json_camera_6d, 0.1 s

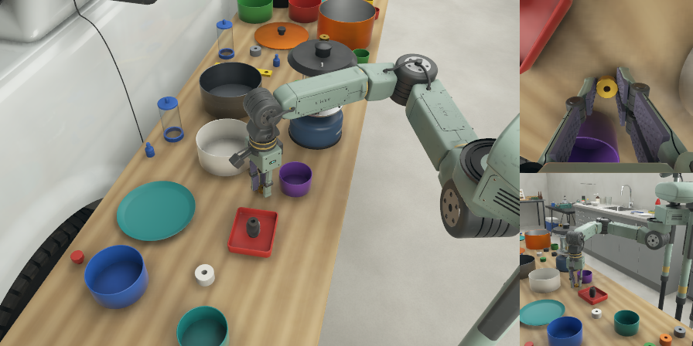R 8 34 1125, 1 70 71, -52 -60 60, 23. Base. Camera 847, -1 -70 -71
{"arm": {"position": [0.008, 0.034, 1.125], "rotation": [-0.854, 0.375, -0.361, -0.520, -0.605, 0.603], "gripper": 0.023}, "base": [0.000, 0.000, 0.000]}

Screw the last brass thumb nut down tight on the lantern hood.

{"arm": {"position": [0.008, 0.034, 1.125], "rotation": [-0.854, 0.375, -0.360, -0.520, -0.605, 0.603], "gripper": 0.016}, "base": [0.000, 0.000, 0.000]}
